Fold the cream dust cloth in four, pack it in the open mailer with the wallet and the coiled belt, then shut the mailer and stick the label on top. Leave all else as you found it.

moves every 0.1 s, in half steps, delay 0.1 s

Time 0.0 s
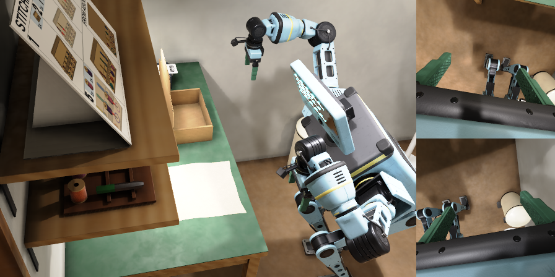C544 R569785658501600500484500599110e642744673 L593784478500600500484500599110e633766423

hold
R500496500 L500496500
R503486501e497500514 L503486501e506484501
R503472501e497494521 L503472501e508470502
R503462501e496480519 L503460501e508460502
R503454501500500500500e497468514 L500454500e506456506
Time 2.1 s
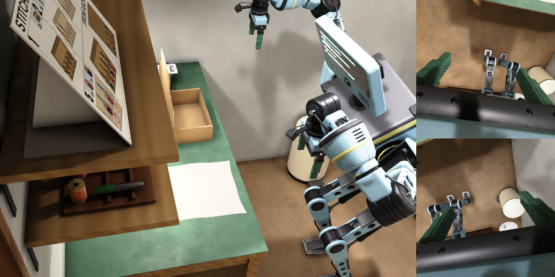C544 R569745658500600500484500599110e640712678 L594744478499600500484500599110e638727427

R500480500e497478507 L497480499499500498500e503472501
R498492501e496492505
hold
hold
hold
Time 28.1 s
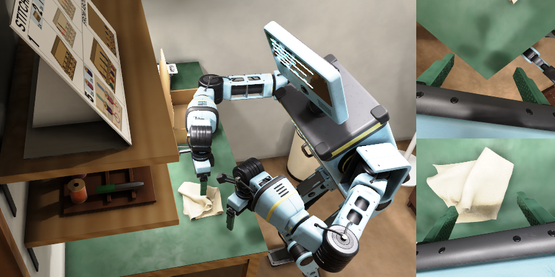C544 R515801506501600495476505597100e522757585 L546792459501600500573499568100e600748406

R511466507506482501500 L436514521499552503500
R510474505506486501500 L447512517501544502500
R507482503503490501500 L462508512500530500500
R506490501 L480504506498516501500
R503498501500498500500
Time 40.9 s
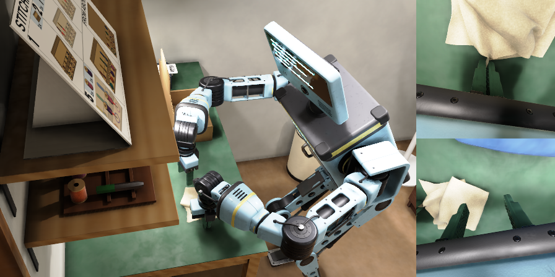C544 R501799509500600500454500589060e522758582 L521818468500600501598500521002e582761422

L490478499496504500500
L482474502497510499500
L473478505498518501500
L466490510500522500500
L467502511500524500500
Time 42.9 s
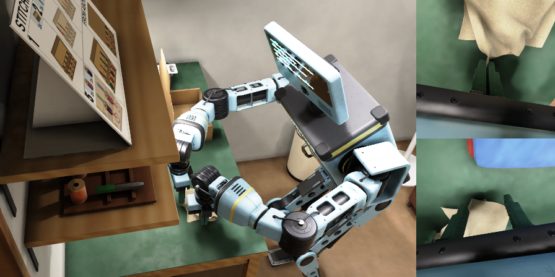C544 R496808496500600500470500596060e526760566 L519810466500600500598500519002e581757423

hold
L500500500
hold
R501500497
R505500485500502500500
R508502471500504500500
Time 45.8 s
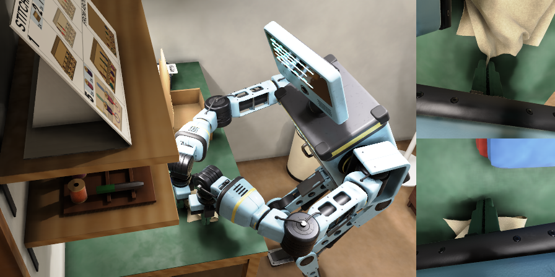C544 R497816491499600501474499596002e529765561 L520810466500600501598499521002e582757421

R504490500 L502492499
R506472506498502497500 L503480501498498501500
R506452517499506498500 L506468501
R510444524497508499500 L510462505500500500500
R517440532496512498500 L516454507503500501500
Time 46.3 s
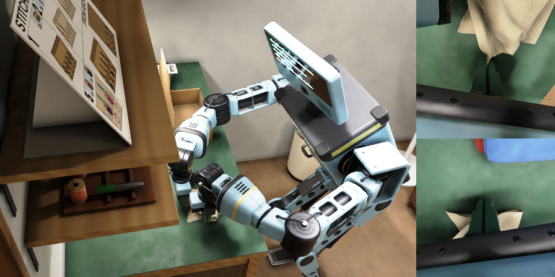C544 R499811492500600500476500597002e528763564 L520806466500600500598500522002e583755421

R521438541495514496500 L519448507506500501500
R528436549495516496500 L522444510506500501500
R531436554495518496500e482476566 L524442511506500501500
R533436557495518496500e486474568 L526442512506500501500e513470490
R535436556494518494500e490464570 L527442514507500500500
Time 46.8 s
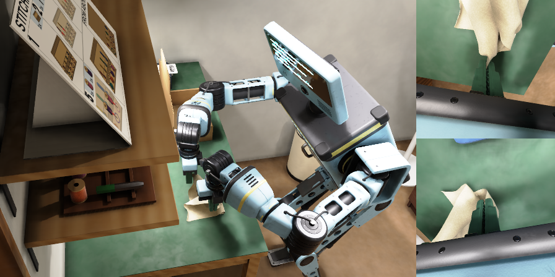C544 R505794503501600495489505599002e523759579 L525792468498600504598501522002e585750418

R537436552494520494500e494462565 L529440512507500500500
R539436551494520494500e497468559 L532440513507500500500
R544436548494518494500e501458558 L535440514507500500500
R548436546494518494500e504454556 L538438516507500500500
R550434542494518494500e506460548 L541438517507500500500
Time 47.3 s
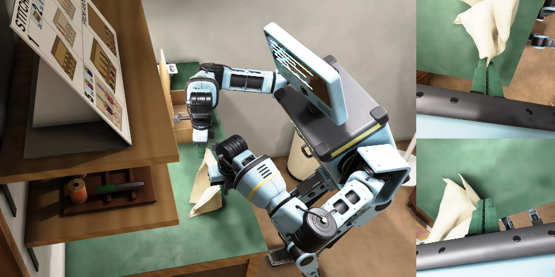C544 R516777518503599488507512599002e522749597 L533775472497599511598500522002e589743416

R553434540494516494500 L542440518507500500500
R554436537494516494500 L544442517506500501500
R554440537496516493500 L546446516506500501500
R559444538497514495500 L549450519506500501500
R567454536497512495500 L558460521506500501500
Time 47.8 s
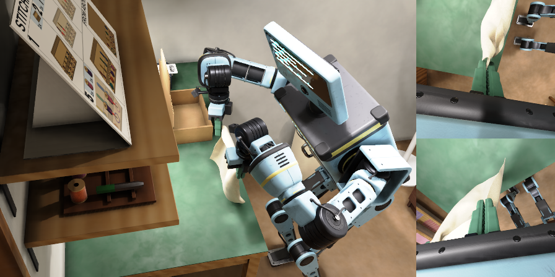C544 R530760528504598482523517596002e524740608 L545759476495599517597501522002e593736414

R572468533498510497500 L565472521504500500500e525482487
R575482529498506497500 L570482522e525484487
R577492525 L573494523e521488489
R576500523 L572502521e522494486
R564502519 L560504517e519494488
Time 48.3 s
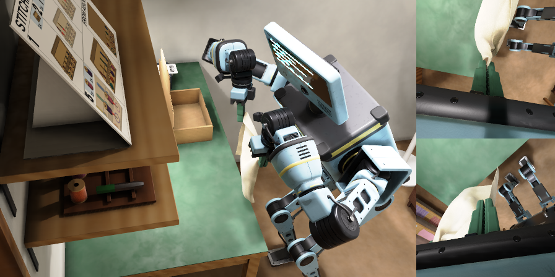C544 R549753536505598479530519593002e526735614 L563752482495598520597501523002e599732411

R549504514 L545504512
R525502506 L523502507
hold
R500500500
hold
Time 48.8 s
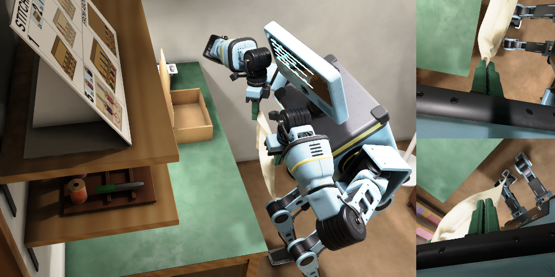C544 R560753539505598479530519593002e527732615 L573753485495598520597500522002e602731409

hold
R498522501503500501500 L499522498
R499548503506500501500 L501548497497500499500
R499570503506500501500 L500570496494500499500
R500584504506500501500 L500580496493502497500
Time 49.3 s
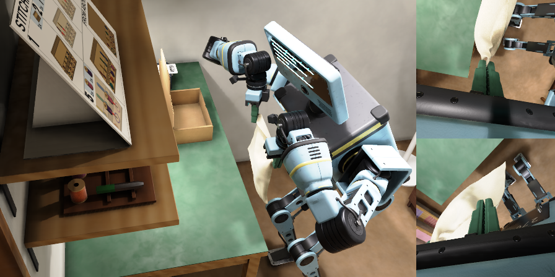C544 R560758540505598481530517594002e527734615 L573758485495598519597500522002e602733408

R500590504508500502500 L501586494493502497500e499536491
R500590504508500502500 L501588494493500500500e502532492
R495586503508500502500 L495586492493500500500
R485584502508500502500e496540500 L485580491492500498500
R466566495508500502500e497530499 L465564489492500498500
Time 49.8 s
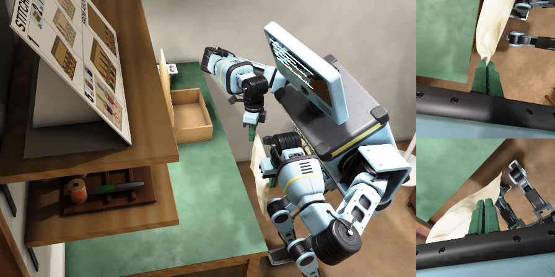C544 R560782541503599488530511595002e524746615 L572781483497599513598500521002e601744406

R449548490509500504500e497524495 L449546487492500498500
R438528487509500504500e497516492 L438526484492500498500
R432518486509500504500e497506492 L434516485490500499500
R431508484507500503500 L431508484490500499500
R431504484507500503500 L431504484493500500500
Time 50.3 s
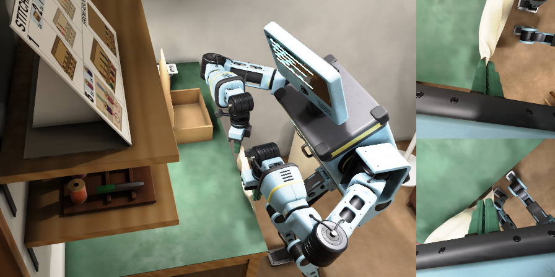C544 R546794538501600497530503595002e524752613 L559792480500600505598500521002e595749410

R434502485 L434500485496500500500
R437498485 L438496487
R439494486501500502500 L439492489498500501500
R439490486 L439490486
R439490486 L439490486e479486523
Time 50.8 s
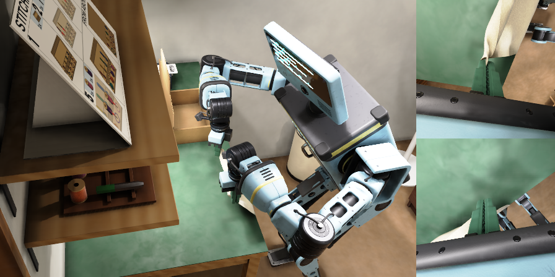C544 R528794534501600500530500595002e523752610 L541792476500600500598500521002e588749416

R441490485 L439488486
R439490486 L439488486
R439490486 L439490486
R439490486 L439490486
R442492487e499486479 L442490487
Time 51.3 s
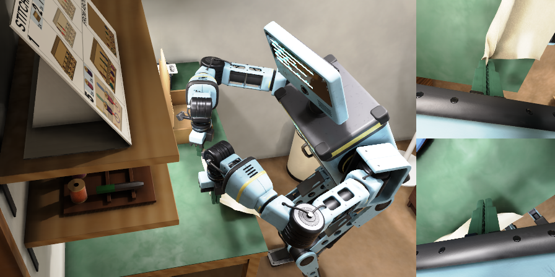C544 R512791531501600500530499595002e522751606 L525789472501600500598499521002e582747423

R450494489e499488479 L451492490
R463494490 L464494492
R481496496 L481496496
R494498499
hold
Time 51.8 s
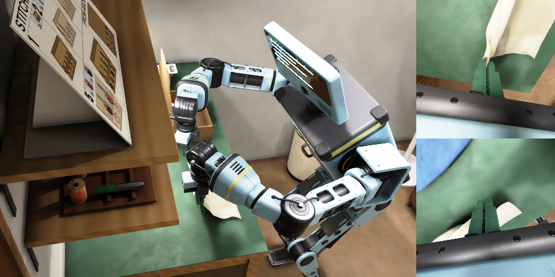C544 R501789528501600500530499595002e522750601 L514788470500600500598499521002e577746429

L500500500
hold
R506502501500504500500 L506502501500496500500
R522506505500514500500 L522506505500486500500
R540512511500522500500 L541512510500476500500
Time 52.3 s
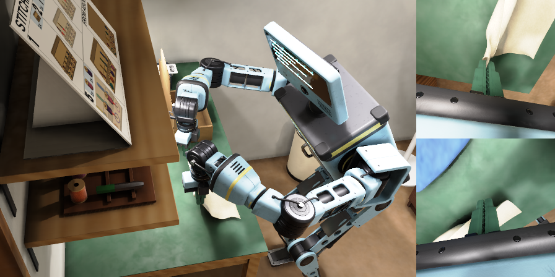C544 R502789528500600500532500595002e522750601 L514788470500600500597500523002e578746429

R556518514500530500500 L557520512500466500500e527508464
R564522516500536500500 L563526515502462499500e526506467
R567526517501538497500 L566530515501460497500
R564530516501538497500 L564532516502462499500
R563540517501536497500 L563542515501462497500
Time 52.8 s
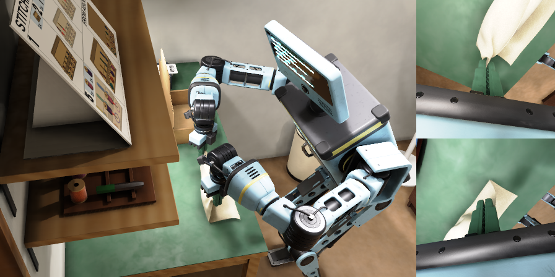C544 R517795532500600500559500581002e523752608 L530794473500600500585500553002e584748420

R559540515500534500500 L558542513499464498500
R553544514500532500500 L553548514500468500500
R545550512500526500500 L547552511502472499500
R537556510502520499500 L538558507502476499500
R526552507501516497500e500522504 L525556506500484500500e507522493
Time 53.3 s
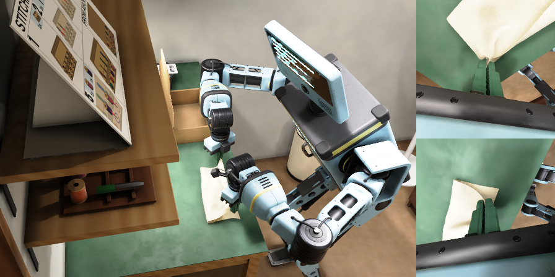C544 R531807536499600500579501561002e523758612 L544807477500600500565500576002e589755415

R514538503 L512542504500492500500
R506522501 L504524502
R500510500 L501510502
hold
hold
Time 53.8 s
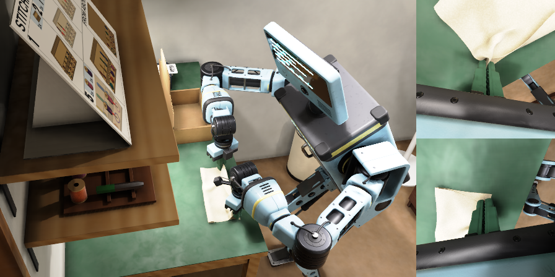C544 R534815536500600500582500557002e524762613 L547815478499600500561500579002e590759413

R500500500501502502500
hold
R500500500500500500500
hold
R492494498 L494492499500502500500
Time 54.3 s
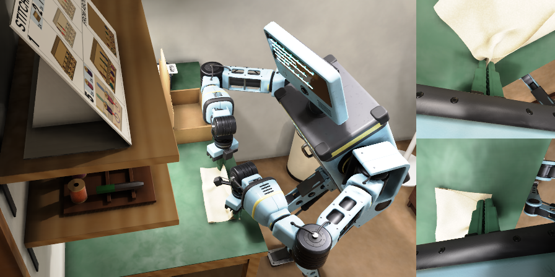C544 R534815536500600500583500556002e524762613 L547815477499600500561500579002e590759413

R478482495 L486482497499504498500
R461472491 L477470493499508498500
R448464488 L469462491500512500500
R441462485 L463460490500514500500
R438464484 L459462490500516500500
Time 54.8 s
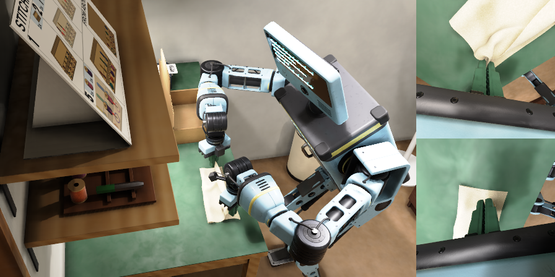C544 R525808534500600500583500556002e523760612 L541808476500600500566500575002e589756415

R436468484498498501500e497478483 L453464489500516500500
R436472484 L450466489500518500500
R451482486 L464478492
R474496493 L486494497
R500512500 L514514503499494503500e506502494
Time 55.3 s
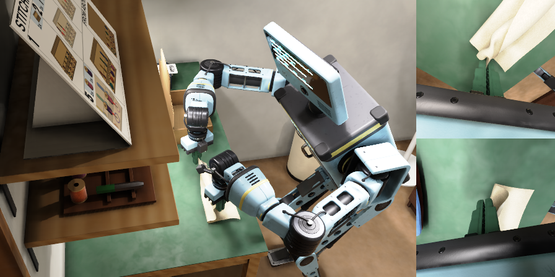C544 R510801531500600500582500557002e522755607 L531800474501600500575499566002e584752419

R527528505 L536530508500484500500e515510483
R539534509 L543536508500480500500e517516482
R537534510 L538538507500484500500e513516487
R530530507 L533536508500488500500
R528532506 L530536507502488499500
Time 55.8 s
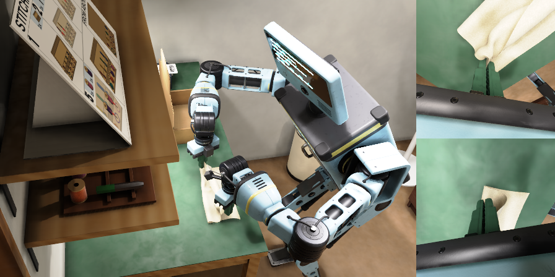C544 R517809532499600500582501557002e523759609 L539808476500600500566500575002e587755416

R525526506 L525530506502490499500
R519520504 L519524504499492498500
R512514504 L511514503
L504506502
hold
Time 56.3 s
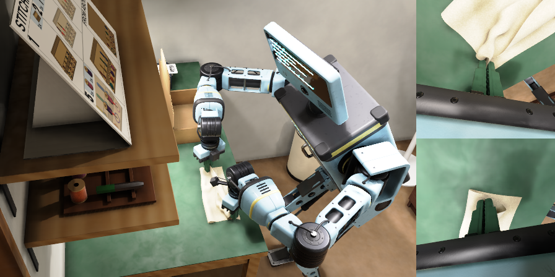C544 R522814533500600500582501557002e523762611 L545815477500600499561500579002e589759414

hold
R497496499502500499500 L499498498
R493484497504498500500 L491482496501506502500
R486470497506492501500 L480462494501514502500
R477456493508486502500 L469444491500522500500
R470448493512484500500 L458436489500526500500
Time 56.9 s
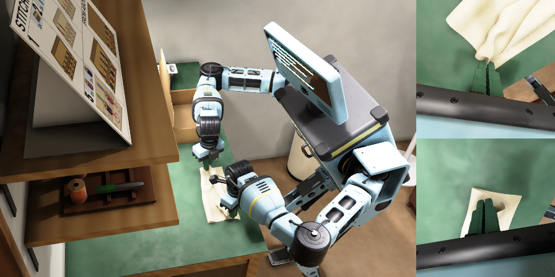C544 R520811533500600502581499559002e523760609 L542811476500600500565500576002e589757415

R460450489513480501500e496462463 L445438487501528502500
R455458488513480501500e497464462 L437446485501528502500
R450464489513478501500e499468461 L431452484500530500500
R446468489513478501500e501466460 L427460482498528501500
R440476488512478500500e503460456 L425472481499526503500e470478538
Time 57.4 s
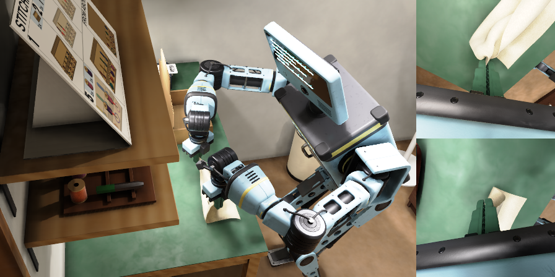C544 R510798530498599513569492572002e522751599 L527795473501600501582499557002e583750420

R437482485512478500500e505470455 L422484481499526503500
R437494485509478499500e504488453 L425498481499524503500
R439508486507478500500 L427512482498522501500
R446522489504482500500 L434526485498518501500
R454536491504486500500 L446538489499512503500
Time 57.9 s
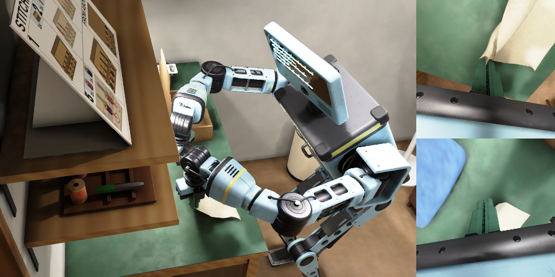C544 R493795527496597522553483583002e522746587 L507792468501600501593499536002e575747432

R468548494 L462550493499506503500
R482552495 L477554493
R489546497 L486546497
R493534500 L490534499
R497518499 L494518499
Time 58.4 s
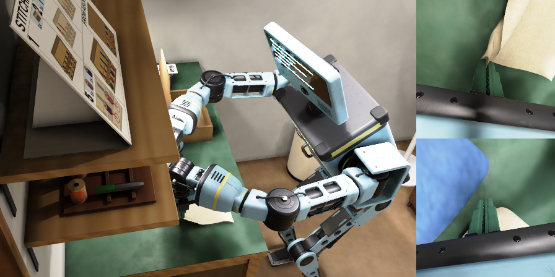C544 R485806525496597524547481586002e522752581 L498804466500600500595500531002e571753440

hold
hold
L500500500
L500500500500502500500
R504498502 L506498501
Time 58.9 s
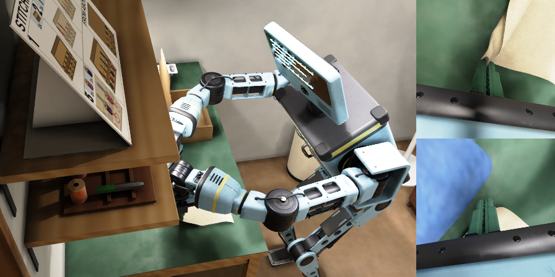C544 R485809525495597524547481586002e522754581 L498806466500600500595500531002e570755440

R518492505498506501500 L521490499
R533486508494514501500e495486534 L539482499e524486459
R549480510489522502500 L557476500500498500500
R558480513489526502500 L568476502502494499500
R562486513488526500500 L570482506501490497500
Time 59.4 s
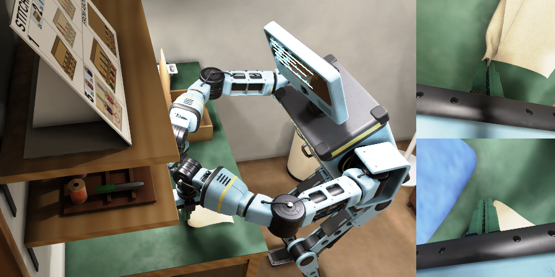C544 R491806527495598520556486582002e522751588 L505803465499600500595501531002e575752432

R561490511486524500500 L571490508501486497500
R560500512485524498500 L573502511501482497500
R558506513486522497500 L571512512501480497500e532500464
R557512512488522496500 L568524514499480498500
R551514510491520496500e503508536 L561530514500480500500
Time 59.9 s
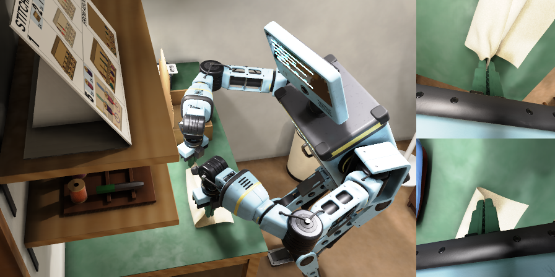C544 R508805530498600508573496569002e522753602 L524802468500600500590500543002e584753420

R542520511493516497500e503506531 L548534512502484499500
R534520509494512499500 L539534509501486497500
R530522507496510498500 L533538508499486498500
R528520506497510499500 L529534508500488500500
R522518505497508499500 L525530506500492500500
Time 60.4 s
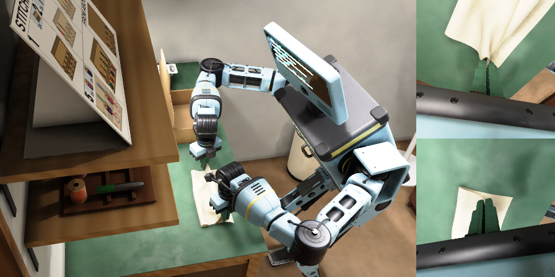C544 R519810532500600501582499558002e522756609 L536810471500600500583500556002e589757414

R515510502497506499500 L517520504500494500500
R508506502 L509512504
L503504501
hold
hold
